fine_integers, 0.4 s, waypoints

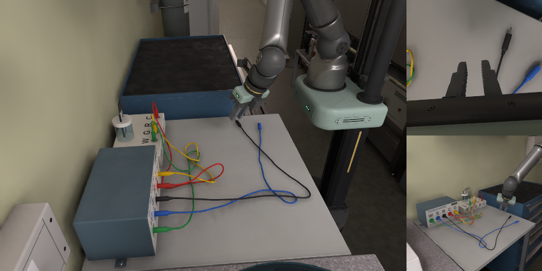R 442 266 80, 34 -28 -90, -83 -54 -15, 20. Camera 589 1093 587, -4 -82 -57, -100 7 -3
44221,26636,7971,25998,-14677,6869,2037

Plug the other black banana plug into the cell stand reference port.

41492,22627,5816,22449,-17025,5607,2037
